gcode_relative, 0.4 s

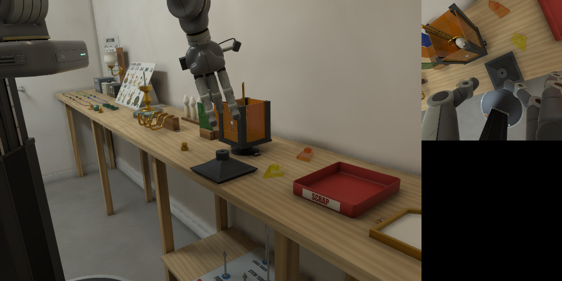R 540 64 211, 18 29 -94, 19 -95 -26, 53, tips 0 -40 176, 30 118 163, 0 37 178, -30 125 157. Base. Camera 565 -871 382, -5 96 -29, 100 3 -6

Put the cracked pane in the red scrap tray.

G91 G1 X4.7 Y27.2 Z19.1 A-6.0 B7.8 C-15.7 S20.0
M100 (thumb) 0.0 12.9 -2.9
M100 (index) 0.0 -1.7 2.7
M100 (middle) 0.0 -17.0 -3.9
M100 (ring) 0.0 -1.3 2.1
